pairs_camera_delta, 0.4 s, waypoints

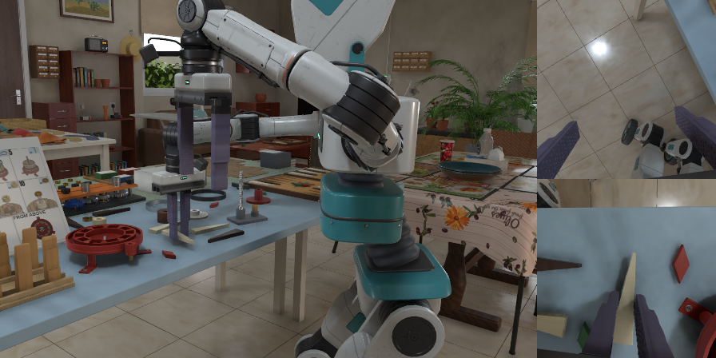R -234 142 1262, -3 98 20, -73 11 -67, 21. L -112 -8 810, -2 98 20, -51 -18 84, 128. Base. Camera 427, 3 -98 -20

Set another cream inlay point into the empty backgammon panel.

R: position x=+4 y=-67 z=+39 rotation rx=-0.4 ry=+16.5 rz=+3.2 grip=-9 | L: position x=+0 y=+0 z=+0 rotation rx=-0.2 ry=+0.5 rz=+0.0 | base forward=+0 left=+0 turn_left=+0.0
